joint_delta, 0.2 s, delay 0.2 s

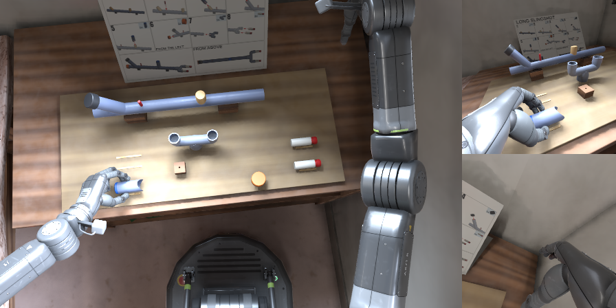R joints 90 17 -40 37 36 -75 14, 740 -273 276, 5 -1 -100, 99 -11 5, 96, tips 15 -12 123, 21 106 124, 4 106 125, -13 107 122, -28 104 102. L joints 45 86 -78 125 12 -20 102, 391 278 34, 15 -48 -86, -99 -9 -12, 29, tips 15 -24 124, 24 -68 126, 7 -68 125, -10 -40 66, -21 -39 60. Torso joints 277. Base. Camera 267 -2 1019, 21 -1 -98, -2 -100 1

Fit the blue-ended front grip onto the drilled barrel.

Rt500500500i500500500r500500500 L516508504516547482462482t502473491i498514495m499511495r500500497l501500497 B500500500
